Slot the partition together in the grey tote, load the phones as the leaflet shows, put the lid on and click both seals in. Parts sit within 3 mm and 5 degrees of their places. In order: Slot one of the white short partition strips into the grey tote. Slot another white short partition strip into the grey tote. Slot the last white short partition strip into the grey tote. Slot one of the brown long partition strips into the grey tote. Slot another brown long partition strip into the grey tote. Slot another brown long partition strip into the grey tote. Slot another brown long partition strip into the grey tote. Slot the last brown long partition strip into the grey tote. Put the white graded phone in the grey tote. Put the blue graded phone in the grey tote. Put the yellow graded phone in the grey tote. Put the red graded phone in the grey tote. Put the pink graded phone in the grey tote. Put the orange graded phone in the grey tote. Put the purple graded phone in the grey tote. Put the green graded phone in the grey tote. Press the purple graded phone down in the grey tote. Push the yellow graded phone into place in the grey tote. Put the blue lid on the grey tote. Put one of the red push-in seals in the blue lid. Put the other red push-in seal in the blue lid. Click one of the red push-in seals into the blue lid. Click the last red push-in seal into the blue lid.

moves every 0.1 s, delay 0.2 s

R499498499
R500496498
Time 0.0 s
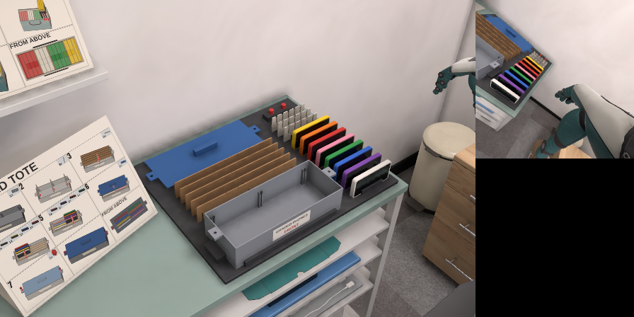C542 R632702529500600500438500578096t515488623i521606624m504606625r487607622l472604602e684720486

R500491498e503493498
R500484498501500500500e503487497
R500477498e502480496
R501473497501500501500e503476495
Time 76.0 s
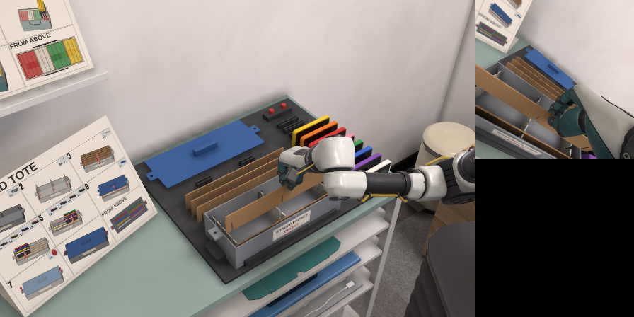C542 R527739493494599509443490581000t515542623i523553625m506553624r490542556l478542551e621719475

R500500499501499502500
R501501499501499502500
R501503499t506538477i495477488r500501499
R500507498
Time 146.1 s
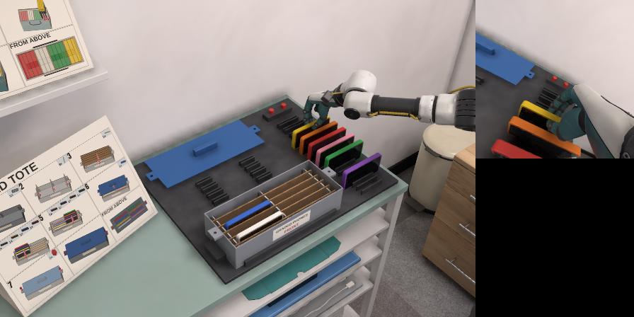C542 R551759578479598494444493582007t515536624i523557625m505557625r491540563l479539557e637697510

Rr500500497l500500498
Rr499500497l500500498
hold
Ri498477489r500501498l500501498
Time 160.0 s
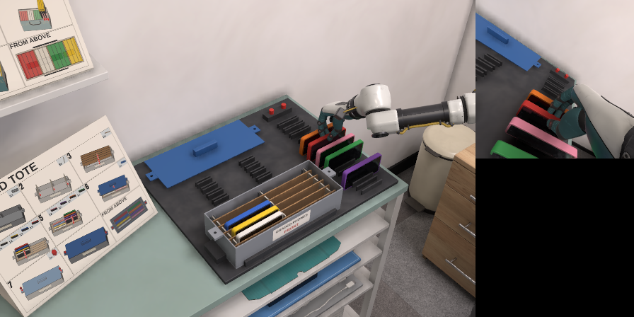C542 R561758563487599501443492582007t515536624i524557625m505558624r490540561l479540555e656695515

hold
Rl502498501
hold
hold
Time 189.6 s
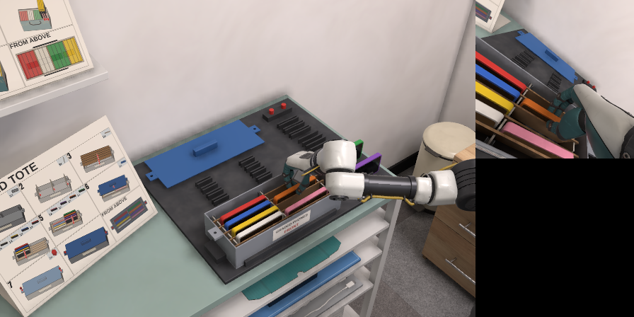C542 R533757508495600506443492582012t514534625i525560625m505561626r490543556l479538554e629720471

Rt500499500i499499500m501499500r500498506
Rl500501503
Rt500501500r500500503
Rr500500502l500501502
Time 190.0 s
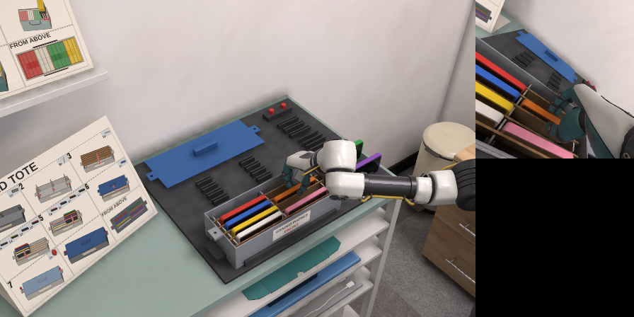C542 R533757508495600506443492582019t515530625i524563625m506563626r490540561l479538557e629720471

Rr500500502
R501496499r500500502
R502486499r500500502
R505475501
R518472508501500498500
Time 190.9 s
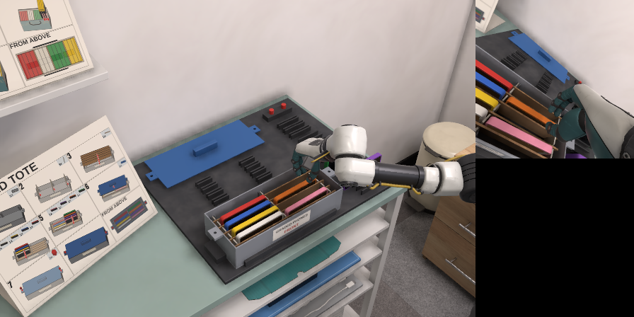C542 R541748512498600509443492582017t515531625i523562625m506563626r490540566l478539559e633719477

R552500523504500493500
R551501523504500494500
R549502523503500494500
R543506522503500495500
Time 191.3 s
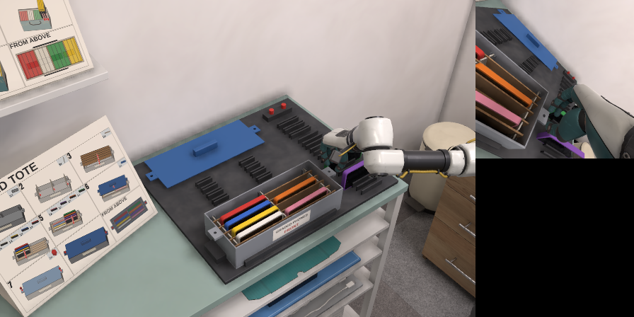C542 R562748522507599514442492581017t515531625i523562625m506563626r490540566l478539559e650717491

R538509520502500496500
R530511516
R521509512
R512506507
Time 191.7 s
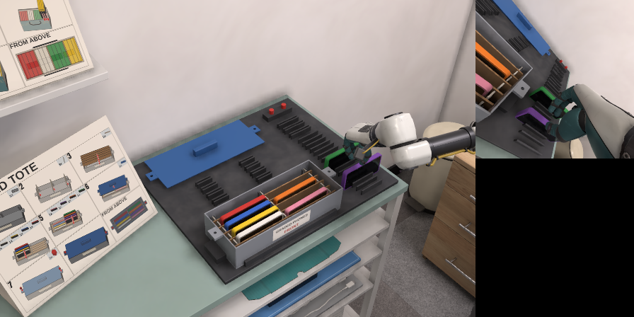C542 R578751530512598517442493581017t515531625i523562625m506563626r490540566l478539559e666704508

hold
hold
hold
hold
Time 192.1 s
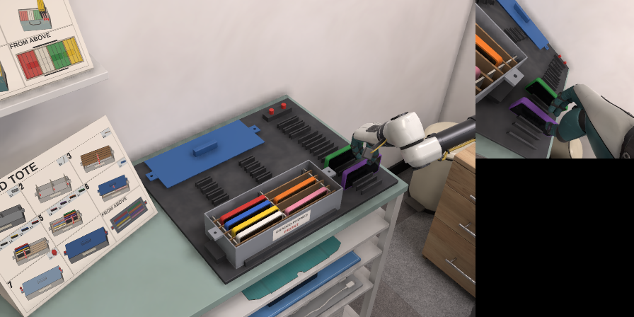C542 R583753533512598517442493581017t515531625i523562625m506563626r490540566l478539559e671695515

hold
hold
R499500500
hold
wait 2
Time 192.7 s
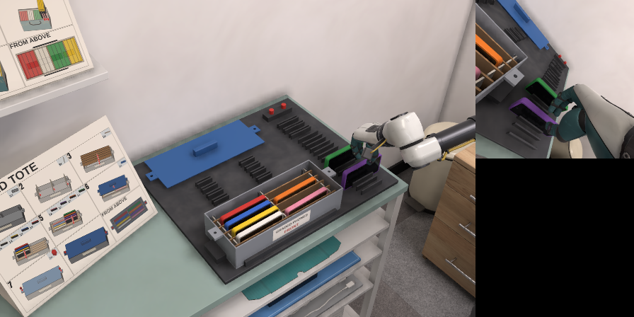C542 R582753533512598517442493581017t515531625i523562625m506563626r490540566l478539559e671695515

R499504500
R499510501501500499500
R499514501
R499512499
R499507499
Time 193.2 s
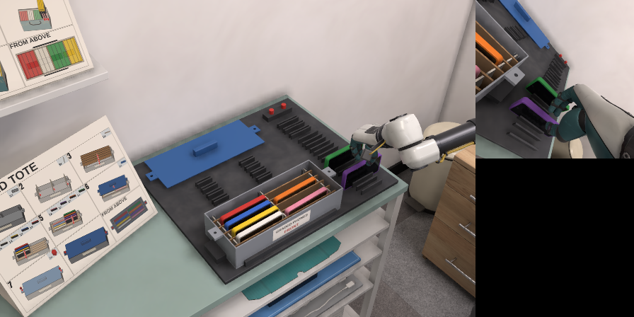C542 R582755534513598517442493581017t515531625i523562625m506563626r490540566l478539559e671698513

hold
hold
R500499499
hold
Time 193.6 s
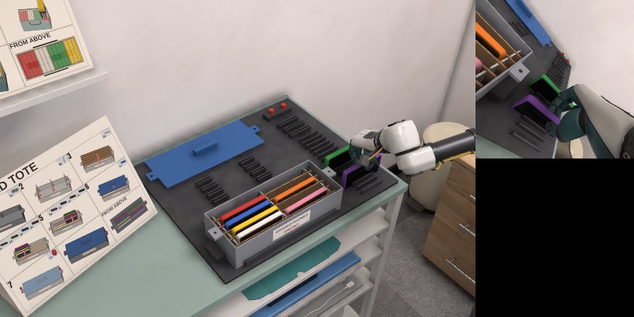C542 R582759534513597518442493581017t515531625i523562625m506563626r490540566l478539559e671703509

Rt500506500i500496500m500495500
hold
Ri500496500m500494500
Rt500501499i500495500m500499499
Rt501511497i499496499m500495498
Rt503528488i498489495m499487493r500501498l501501498
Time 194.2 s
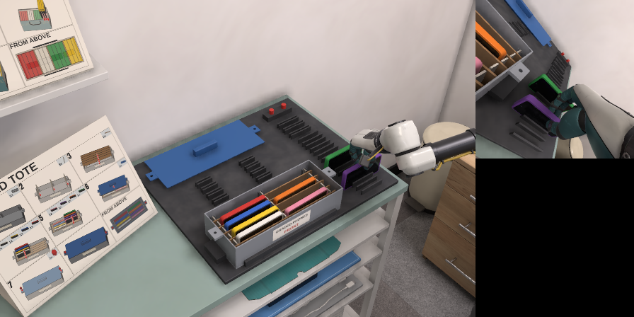C542 R582759534513597518442493581011t515534625i524559625m506559626r490540566l478539559e671703509

Rt506542478i497482491m499480489r500500497
Rt506543475i496479490m499478488l501500497
Rm499478487r500500497l500500498
Rm500479488r500500497l500500498
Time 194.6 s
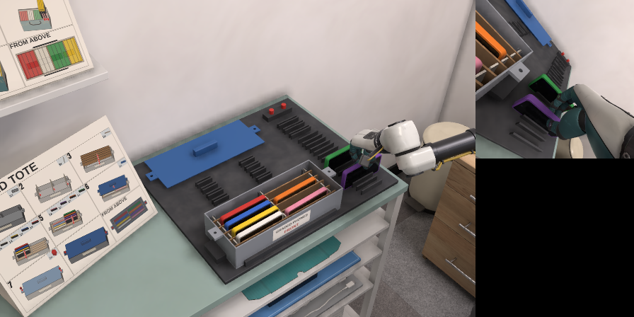C542 R582759534513597518442493581007t515536624i524558625m505558625r490541564l479540558e671703509

Rr500500497l500500498
Rr500500497l501501498
hold
Rt506543474r500501497l500501498
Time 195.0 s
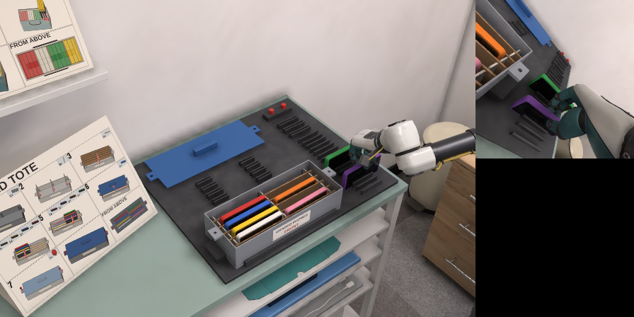C542 R582759534513597518442493581006t516536624i530556625m507558625r490540561l479540555e671703509

hold
Ri490480490l501497501
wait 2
Rt507542475
hold
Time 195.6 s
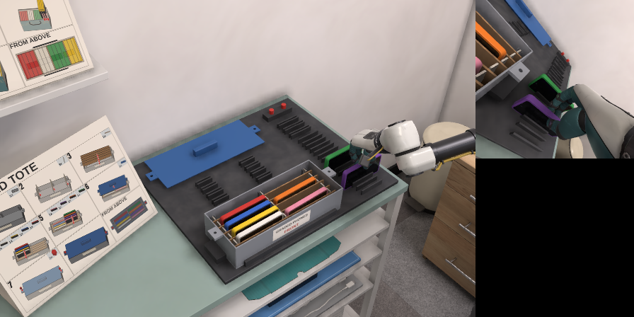C542 R582759534513597518442493581007t515537624i524558625m506558625r490541557l479538554e671703509

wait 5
R499486498
R498473498501500498500
R495459496503500496500
R492454494505500493500
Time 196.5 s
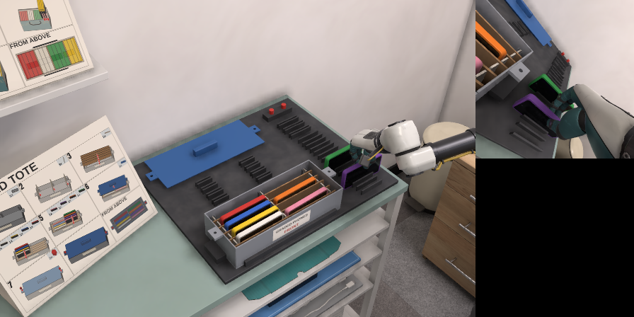C542 R582758534513597518442493581007t515537624i523558625m506558625r490541557l479538554e671702510

R489451492506500491500
R486453490506501491500
R476466483
R465481476501500499500
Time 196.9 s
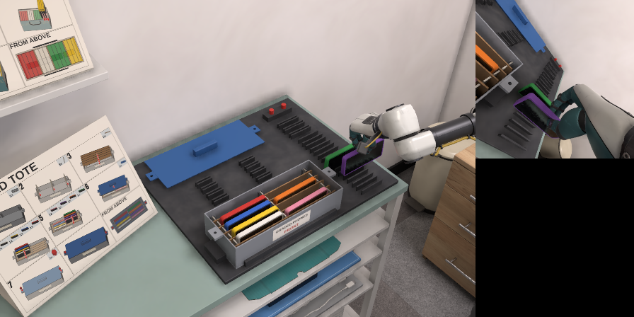C542 R580742533520595523441493580007t515537624i523559625m506558625r490541557l479538554e665697514

R455493469498500502500
R450498466497500504500
R448501465497500505500
R449502465497499505500
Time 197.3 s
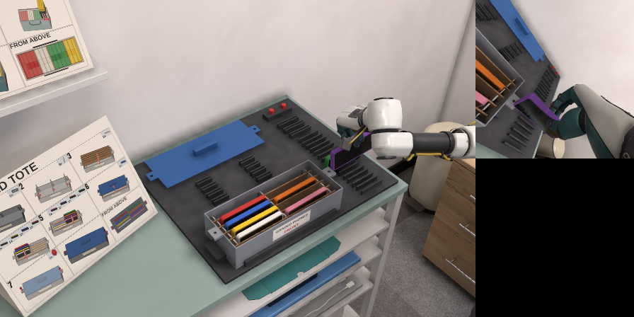C542 R568733525524594525441494581007t515537624i523559625m506558625r490541557l479538554e648713496

R449502465497499506500
R451501467497500506500
R460505473498500505500
R473510481498500503500
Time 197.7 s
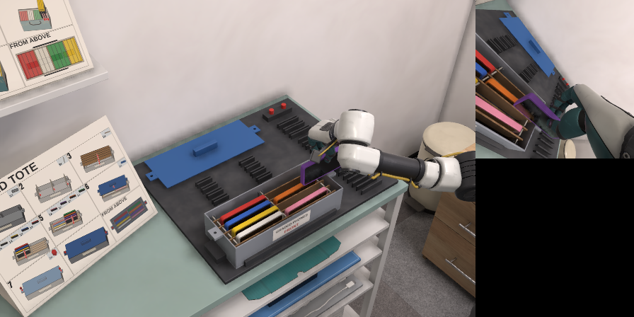C542 R548734512518596520441494581007t515537624i523559625m506558625r490541557l479538554e629718475

R489510491
R497504497
hold
hold
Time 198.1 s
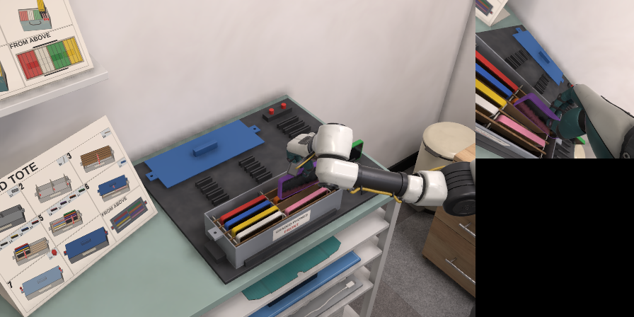C542 R536738504514597518441494581007t515537624i523559625m506558625r490541557l479538554e620716465

hold
R501497498
hold
R502498499500499501500
R503500499501497501500
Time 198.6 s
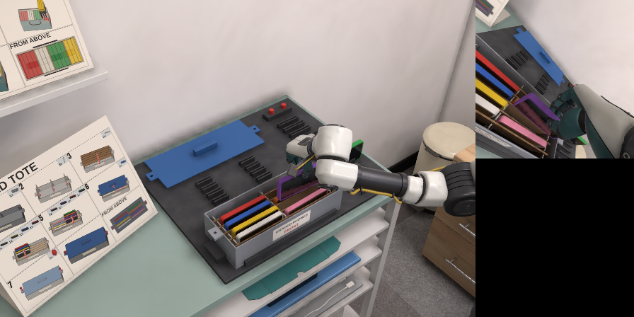C542 R536739503514597518441494581007t515537624i523559625m506558625r490541557l479538554e620717465

R504502498501495501500
R503505498500495501500
R503513498
R501521499500499501500
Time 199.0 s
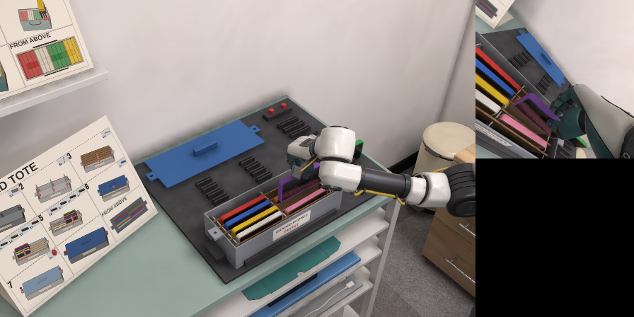C542 R536740503512597519438493578007t515537624i523559625m506558625r490541557l479538554e622718465

R501526498
R500525498
R500520499
R501515499
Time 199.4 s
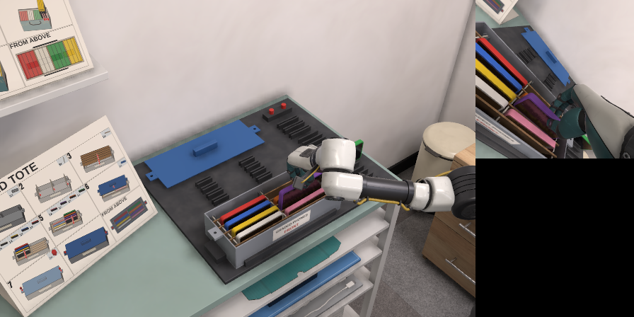C542 R536748503511598519437493577007t515537624i523559625m506558625r490541557l479538554e625719465

R501508499
hold
R501499499
hold
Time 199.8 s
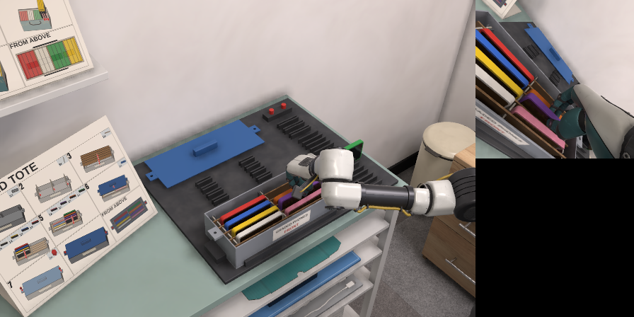C542 R536754503511598519437492577007t515537624i523559625m506558625r490541557l479538554e626720464

hold
hold
R501497499
R502496499
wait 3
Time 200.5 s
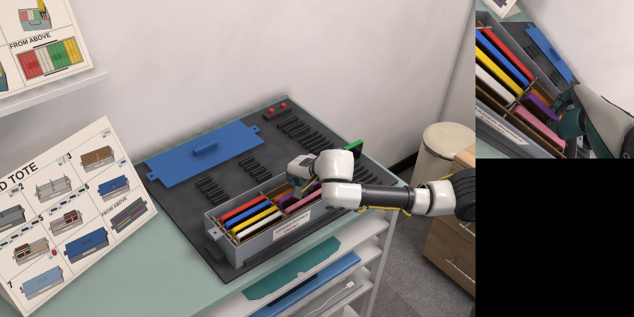C542 R536754503511598519437492577007t515537624i523559625m506558625r490541557l479538554e626720464

R501498499t504527488i498486495m499487494
Rt500505498i500498499m500498499
Rt500498500i500502500m500502500
Rt500496500i500503500m501504500
Rt500496500i499504500m500504500
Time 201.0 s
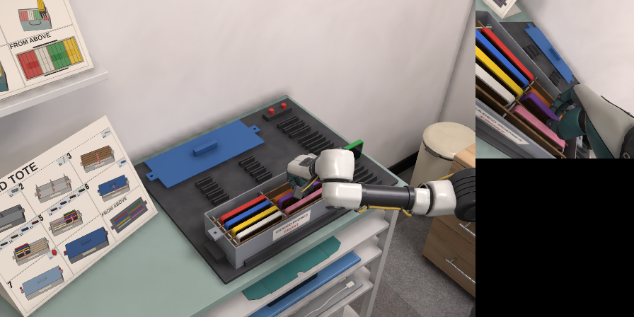C542 R537754503511598519437492577008t516536624i523560626m505558626r490541557l479538554e626720464

hold
Rt500497500i500499500r500500501
hold
Rt500498500
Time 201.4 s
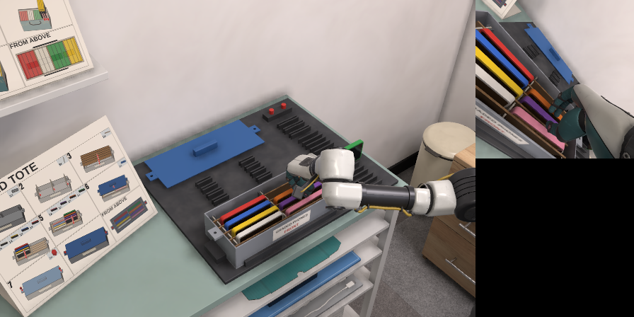C542 R537754503511598519437492577016t515532624i522563625m506563626r490541557l479538554e626720464

Rt500498500
hold
Rt500498500r500500499
R502494500t500498500
R504483502
R509476510499500501500r500500501l500500501
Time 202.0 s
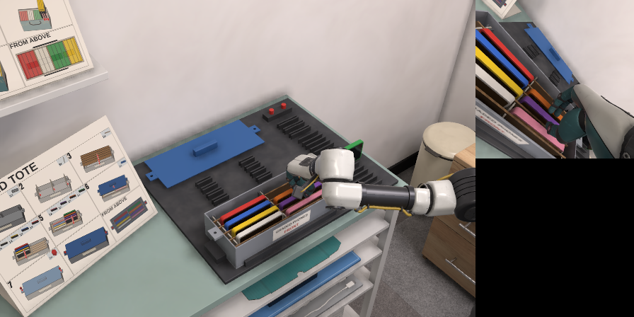C542 R537754503511598519437492577017t515531624i523561625m505563626r491541558l479538554e626720464

R519479525498501502500t500501501i500501500r500500503l500501502
R529487539498502503500i501501500m501500500r500500504l500500503
R535494546497502504500
R535497547497502504500t500501500l500500502
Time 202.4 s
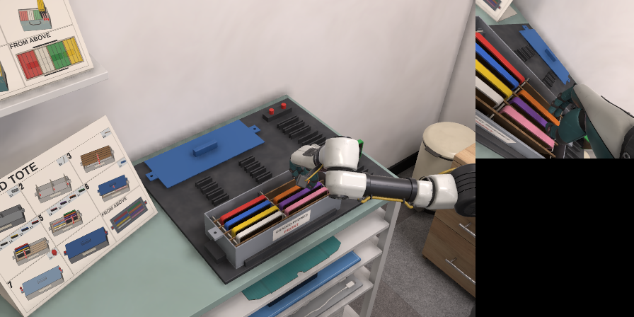C542 R540748507510598517437492577019t515529624i523562625m505563626r491541559l479538555e629720470

R535499547497502504500r499500502
R534499545497502504500
R534500544497502504500r500500502l500501501
R533502541497502504500r500500502
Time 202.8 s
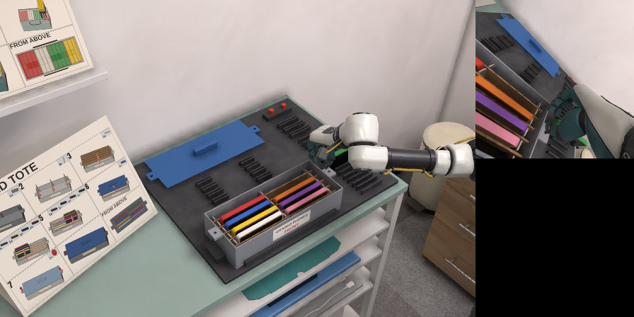C542 R552747525505599513440492580018t515530625i524562625m506563626r490541562l479538558e644715492

R533506537r500500502l500501501
R530508529r500500502
R524509521499500501500
R516508513
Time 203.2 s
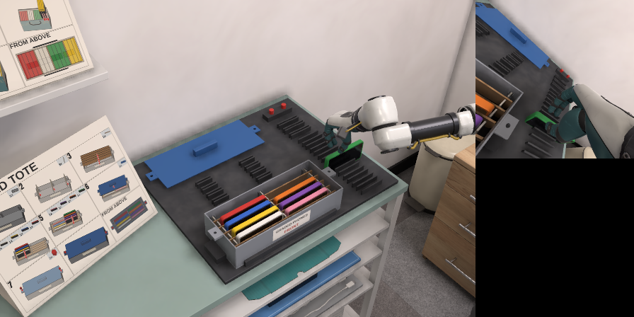C542 R565749542501600510442492581017t515530624i524562625m506563626r490541565l479539559e661697515

R508504506
hold
hold
hold
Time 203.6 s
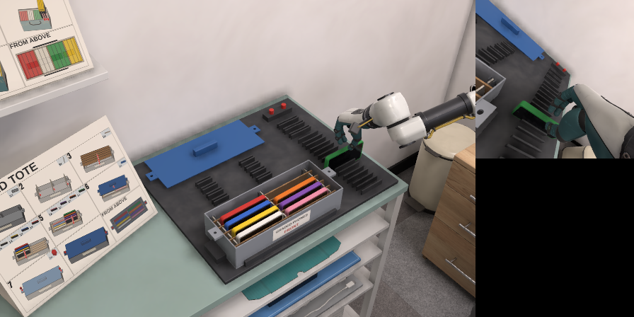C542 R572753548499600509442493581017t515530624i524562625m506563626r490541566l478539559e666684522

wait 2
R500499499
hold
R500499499
hold
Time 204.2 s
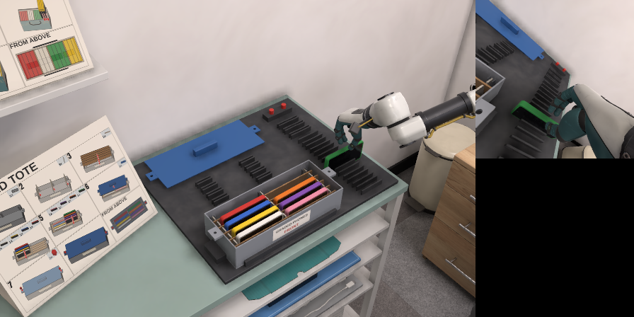C542 R572753548500600509442493581017t515530624i524562625m506563626r490541566l478539559e666684522

hold
R499505501
R498512501500501499500
R499516501
R499514499
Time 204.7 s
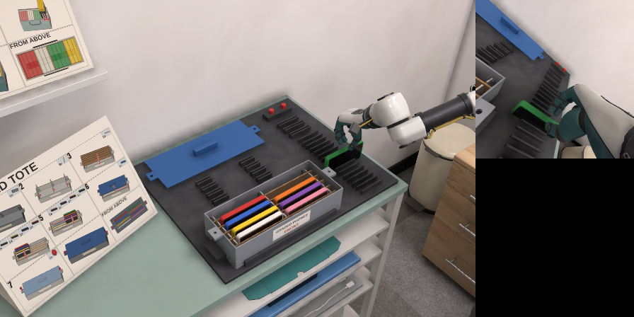C542 R572754549500600509442493581017t515530624i524562625m506563626r490541566l478539559e666689520

R500508499
hold
hold
Rt500505500i500495500m500494500
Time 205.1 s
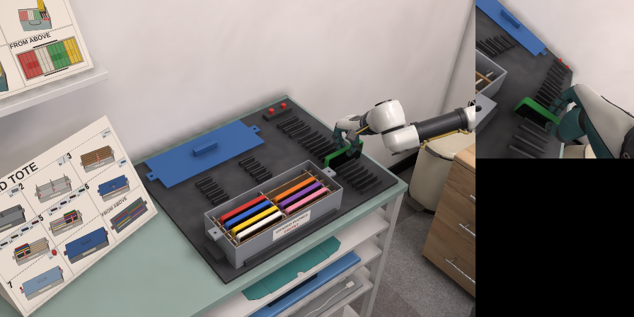C542 R572759549501600509443493582017t515530624i524562625m506563626r490541566l478539559e665695516

hold
Rt500505500i500494500m500494500
Rt500501500i500498500m500498499
Rt501518494i498492497m499491496r500500499l500500499
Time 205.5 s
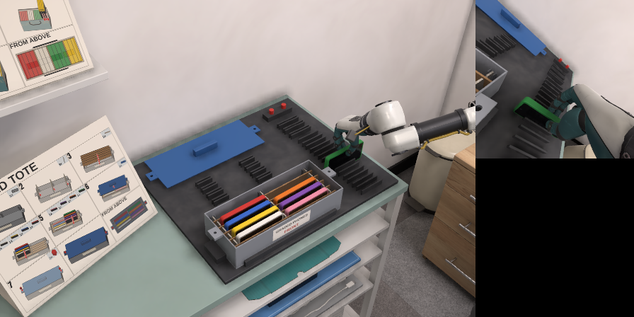C542 R572759549501600509443493582011t515533625i524559626m507559626r490541566l478539559e665695516

Rt504534484i497485493m499484491r500500497l501500497
Rt506544474i496479489m498479487
Rt506542475m498479487r500500497
Rt506542475i496478489m496478487r500500497l501500498
R500498499t506541476l500500498
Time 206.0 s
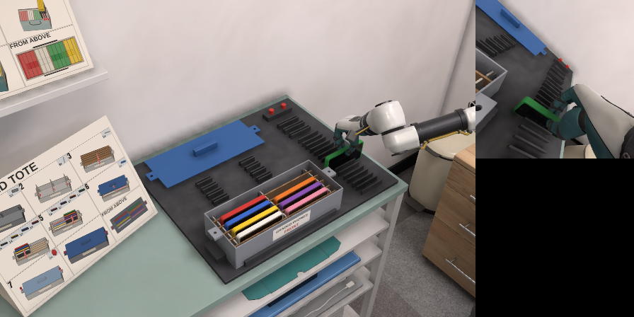C542 R572759549501600509443493582007t515536624i523557625m508557625r490541563l479539557e665695516

Rr500500497l500500498
Rr500500497l500500498
hold
Rr500501497l500501498
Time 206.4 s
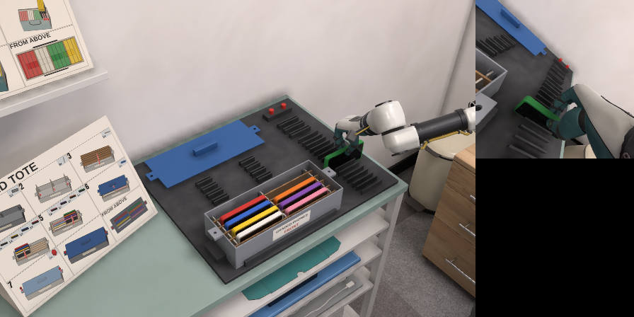C542 R572759549501600509443493582006t515536624i523558625m507557625r490540560l479539554e665695516

Rl501499501
hold
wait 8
R499486498501500499500
R497474497
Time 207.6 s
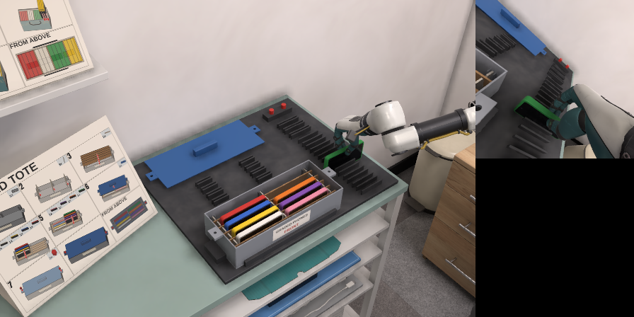C542 R572759549501600509443493582006t515536624i523558625m507557625r491541557l479538554e665695516

R491462493503499496500
R487458489504500494500
R483455487505500492500
R481456485505500492500
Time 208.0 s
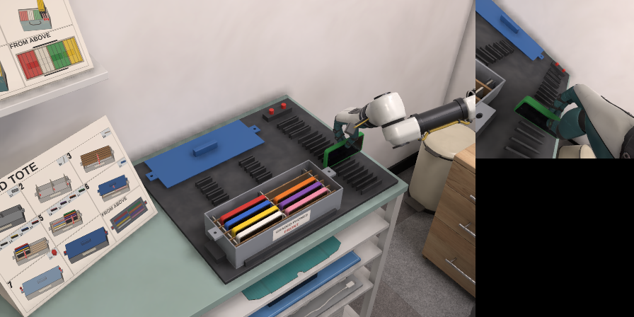C542 R570750548504599511442493581006t515536624i523558625m507557625r491541557l479538554e664689520

R475465480504500494500
R468474473
R461487467499500501500
R457495462498500504500
